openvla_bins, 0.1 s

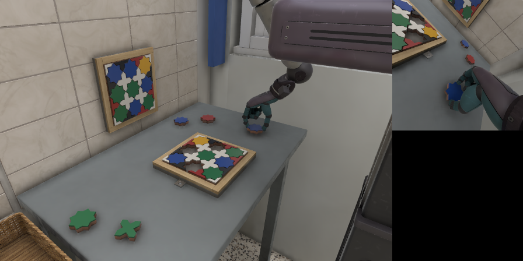R 213 -17 931, 0 88 47, -91 -19 36, 27, tips 15 17 124, 15 74 125, 6 44 71, -10 40 64, -21 39 57. Base. Camera 449, -1 -89 -47

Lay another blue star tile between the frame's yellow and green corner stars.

122 124 119 128 126 127 33 128 128 128 128 128 128 128 128 127 128 128 127 128 127 127 128 128 128
